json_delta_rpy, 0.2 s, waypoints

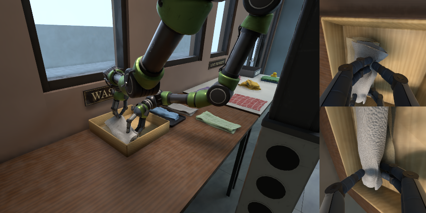R 490 37 55, -1 62 -79, -3 -79 -62, 35, tips 0 -27 145, 12 25 146, -12 26 146. L 636 0 87, 0 21 -98, -3 -98 -21, 0, tips 0 6 145, 12 -9 148, -12 -10 147. Base. Camera -100 554 546, 57 -71 -41, -77 -64 4

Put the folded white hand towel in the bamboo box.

{"right": {"position": {"x": -0.2, "y": -1.7, "z": -0.3}, "rotation": {"roll": -0.7, "pitch": 0.0, "yaw": 0.0}, "grip": 0.23, "thumb": {"thumb_x": 0.0, "thumb_y": 4.0, "thumb_z": 0.0}, "index": {"index_x": 0.0, "index_y": -4.0, "index_z": 0.0}, "middle": {"middle_x": 0.0, "middle_y": -4.0, "middle_z": 0.0}}, "left": {"position": {"x": 0.0, "y": 0.0, "z": 0.1}, "rotation": {"roll": 0.3, "pitch": -0.1, "yaw": 0.0}, "thumb": {"thumb_x": 0.0, "thumb_y": -17.1, "thumb_z": -8.9}, "index": {"index_x": 0.0, "index_y": 16.2, "index_z": -7.3}, "middle": {"middle_x": 0.0, "middle_y": 15.0, "middle_z": -6.3}}, "base": {"forward": 0.0, "left": 0.3, "turn_left": 0.0}}
